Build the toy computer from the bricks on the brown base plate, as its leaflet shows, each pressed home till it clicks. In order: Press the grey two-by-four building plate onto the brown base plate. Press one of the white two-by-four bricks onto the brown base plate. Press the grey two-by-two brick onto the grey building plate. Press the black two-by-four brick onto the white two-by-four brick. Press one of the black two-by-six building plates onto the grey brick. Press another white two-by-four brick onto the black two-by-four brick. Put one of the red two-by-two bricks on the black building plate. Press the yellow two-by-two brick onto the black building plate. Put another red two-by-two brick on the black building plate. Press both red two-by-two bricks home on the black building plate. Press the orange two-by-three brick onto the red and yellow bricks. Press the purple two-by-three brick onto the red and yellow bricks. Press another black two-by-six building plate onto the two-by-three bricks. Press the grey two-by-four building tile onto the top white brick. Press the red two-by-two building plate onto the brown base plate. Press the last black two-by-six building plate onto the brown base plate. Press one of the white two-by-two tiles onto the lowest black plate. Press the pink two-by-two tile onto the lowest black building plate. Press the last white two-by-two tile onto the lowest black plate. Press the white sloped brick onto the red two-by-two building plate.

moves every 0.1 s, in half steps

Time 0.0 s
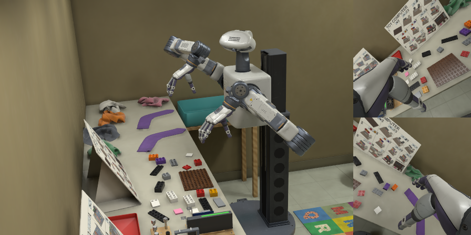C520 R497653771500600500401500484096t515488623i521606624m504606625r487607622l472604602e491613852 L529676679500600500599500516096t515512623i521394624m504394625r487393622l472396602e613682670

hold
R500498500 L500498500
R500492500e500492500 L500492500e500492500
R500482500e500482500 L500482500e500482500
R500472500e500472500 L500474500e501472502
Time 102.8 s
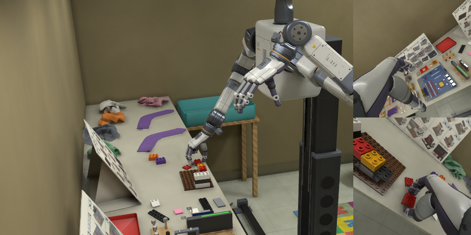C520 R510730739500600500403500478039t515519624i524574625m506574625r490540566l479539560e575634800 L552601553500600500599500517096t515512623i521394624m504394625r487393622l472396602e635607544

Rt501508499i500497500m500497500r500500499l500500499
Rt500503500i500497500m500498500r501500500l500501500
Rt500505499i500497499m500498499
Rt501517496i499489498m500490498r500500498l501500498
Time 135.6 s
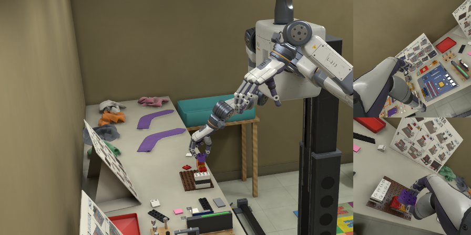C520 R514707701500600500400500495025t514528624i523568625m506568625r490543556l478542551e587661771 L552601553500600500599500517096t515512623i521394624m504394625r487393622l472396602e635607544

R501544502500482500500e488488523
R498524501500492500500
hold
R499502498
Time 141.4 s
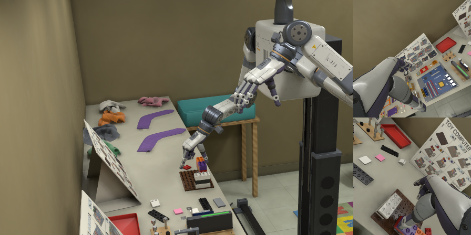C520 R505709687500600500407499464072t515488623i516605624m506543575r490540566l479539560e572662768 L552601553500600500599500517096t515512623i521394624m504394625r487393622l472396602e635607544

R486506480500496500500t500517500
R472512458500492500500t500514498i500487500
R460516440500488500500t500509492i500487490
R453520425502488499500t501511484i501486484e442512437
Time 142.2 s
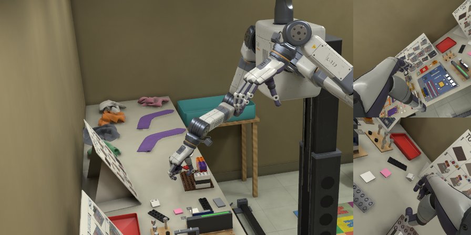C520 R490715665500600500412500452028t516517609i516577611m506544574r490540566l478539560e555665747 L552601553500600500599500517096t515512623i521394624m504394625r487393622l472396602e635607544

R445522416498486501500i501498497m500500501r500500501
R445522416498488501500t500499500i499503500m500500501r500500501
R446520417498488501500t500500499i500500499
R448522416500488500500
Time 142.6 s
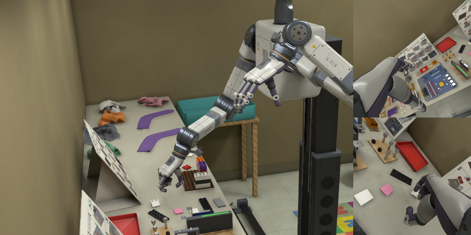C520 R479719648500600500417500444027t516518607i516577609m506544574r490540567l479539560e545663731 L552601553500600500599500517096t515512623i521394624m504394625r487393622l472396602e635607544

R447524419500488500500t500501499
R450526422500488500500e445458413
R456532430498488501500e440448420
R465534449498490501500e447448434
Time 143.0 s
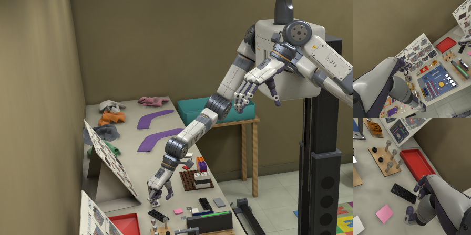C520 R470725633501600500422501437025t516519606i516575607m506544574r490540567l479539560e534655714 L552601553500600500599500517096t515512623i521394624m504394625r487393622l472396602e635607544

R477532470498492501500e463458450
R488522489e481476471
R496512498500498500500
hold
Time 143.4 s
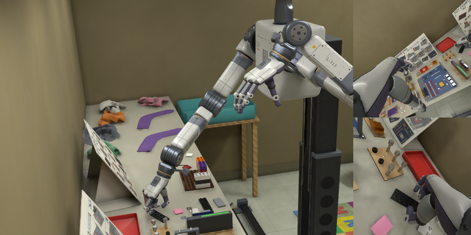C520 R467729629500600500424500434025t516519606i516575607m506544574r490540567l479539560e529648707 L552601553500600500599500517096t515512623i521394624m504394625r487393622l472396602e635607544

hold
hold
R500510500
R501520502
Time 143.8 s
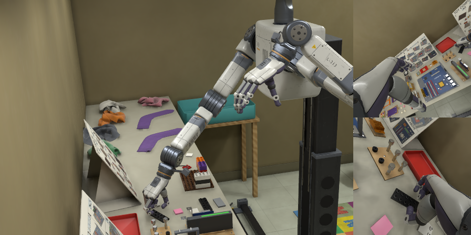C520 R467730629500600500425500434025t516519606i516575607m506544574r490540567l479539560e529648706 L552601553500600500599500517096t515512623i521394624m504394625r487393622l472396602e635607544

R502526499e497492481
R502526499e496488480
R499520498e496488480
R500518503e500490484
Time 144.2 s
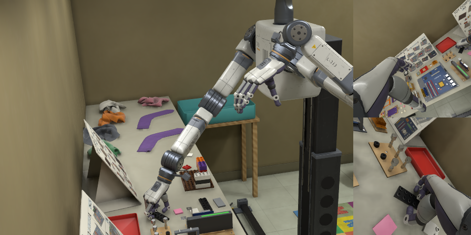C520 R467735629500600500425500434025t516519606i516575607m506544574r490540567l479539560e529647702 L552601553500600500599500517096t515512623i521394624m504394625r487393622l472396602e635607544

hold
hold
hold
Rt501504500i500495500
hold
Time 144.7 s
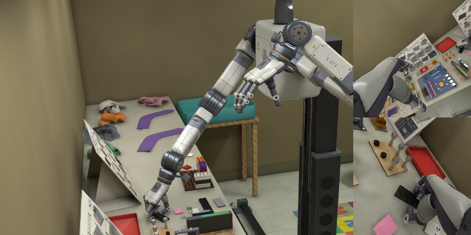C520 R467736629500600500425500434022t516521606i517572607m506544574r490540567l479539560e529646701 L552601553500600500599500517096t515512623i521394624m504394625r487393622l472396602e635607544

hold
Ri500496500
Ri500496500
Rt500503500i500496500
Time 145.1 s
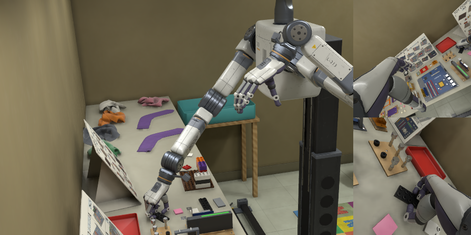C520 R467736629500600500425500434017t517523606i517567607m506544574r490540567l479539560e529646701 L552601553500600500599500517096t515512623i521394624m504394625r487393622l472396602e635607544

Rt500504500i500496500
Rt500499500i500500501
Rt501502499i501497499m500500499r500500499l500500499
Rt501505498i501494497m500500497r500500497l500500497
Rt500503499i500497498
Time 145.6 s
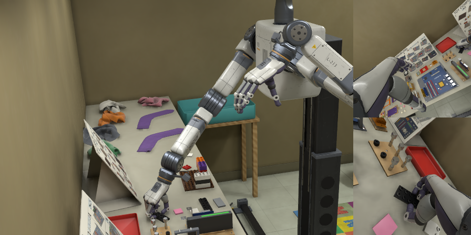C520 R467736629500600500425500434016t517525606i518567608m506544573r490540565l479539559e529646701 L552601553500600500599500517096t515512623i521394624m504394625r487393622l472396602e635607544

Rt500503499i501496498m500500497r500500497l500500497
Rt500503499i501495498m500500497r500500497
Rt500504499i501494498m500500497r500500497l500501498
R500500500
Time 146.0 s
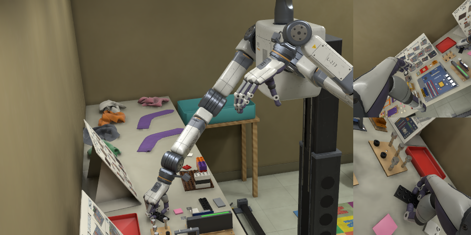C520 R467736629500600500425500434015t517525606i518567608m506544569r490540561l479539555e529646701 L552601553500600500599500517096t515512623i521394624m504394625r487393622l472396602e635607544

R500488500t500506498i501491497m500500497r500501498l500501498
R501472502500504500500t500507497m500500497r500501498l500501498e487504537
R507454512500508500500t500508496i502490496m500500497r500501498e480506566
R517442530500514500500e482512588
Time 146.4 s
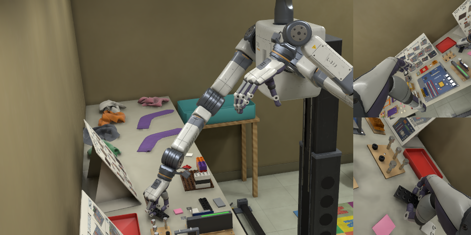C520 R467731629500600500423500436015t517525607i517567608m506544566r490541559l478541553e527647708 L552601553500600500599500517096t515512623i521394624m504394625r487393622l472396602e635607544

R532442554500516500500t500510496i502489495m500501498r500501498l500501498
R544448570500518500500
R552462584500518500500
R553472588499516498500m500500499r499501498
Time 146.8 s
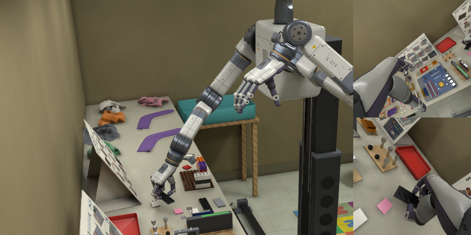C520 R475721642500600500416500446016t517525607i518567608m506545564r490542557l478542551e528651730 L552601553500600500599500517096t515512623i521394624m504394625r487393622l472396602e635607544

R555480590499516498500
R554480593502516499500
R556480591502518499500
R556480591502518499500
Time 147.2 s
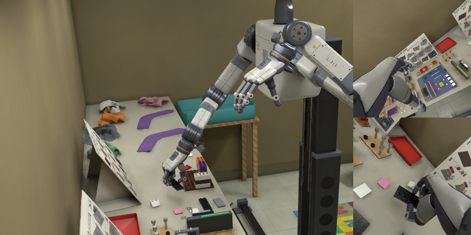C520 R485716660500600500410500456016t517525607i517567608m506545563r490543556l478542551e535655749 L552601553500600500599500517096t515512623i521394624m504394625r487393622l472396602e635607544

R556480591500518500500
R556480591500516500500
R556480591502516499500
R555480590502516499500
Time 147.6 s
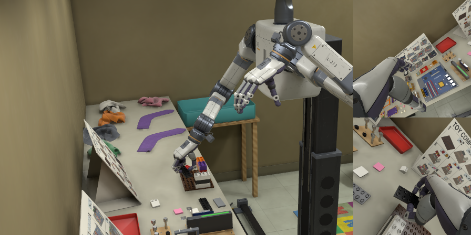C520 R496712678500600500406500466016t517525607i517567608m506545563r490543556l478542551e545654766 L552601553500600500599500517096t515512623i521394624m504394625r487393622l472396602e635607544

R555482590502518499500
R553482591500518500500
R555482590500518500500e546462576
R553486588500516500500
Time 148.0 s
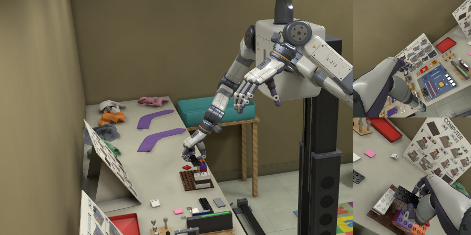C520 R507708695500600499402499478016t517525607i517567608m506545563r490543556l478542551e555649781 L552601553500600500599500517096t515512623i521394624m504394625r487393622l472396602e635607544

R544508570502516499500
R528530549502514499500
R515536524
R506530510
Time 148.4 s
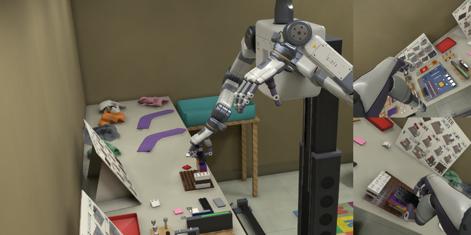C520 R513712706500600500401500487016t517525607i517567608m506545563r490543556l478542551e562645788 L552601553500600500599500517096t515512623i521394624m504394625r487393622l472396602e636607544

R500516500
hold
hold
hold
R500504500500502500500
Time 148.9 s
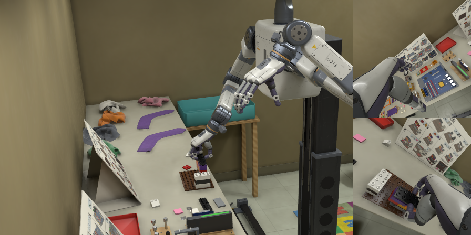C520 R514714706500600500401500487016t517525607i517567608m506545563r490543556l478542551e562645788 L552601553500600500599500517096t515512623i521394624m504394625r487393622l472396602e635607544

R501508502
R501510502
R501508502
hold
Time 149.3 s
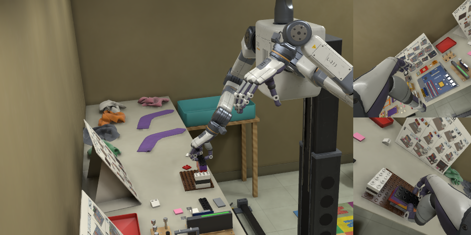C520 R514715707500600500401500488016t517525607i517567608m506545563r490543556l478542551e563646787 L552601553500600500599500517096t515512623i521394624m504394625r487393622l472396602e635607544

hold
R500502500t500507497i501492497
Rt500503499i500497499
R500500500t500499500i500501500
R500498500t500496501i500503500
R500492500t500494501i500505500
R500484500t500497500m500500501r500500501
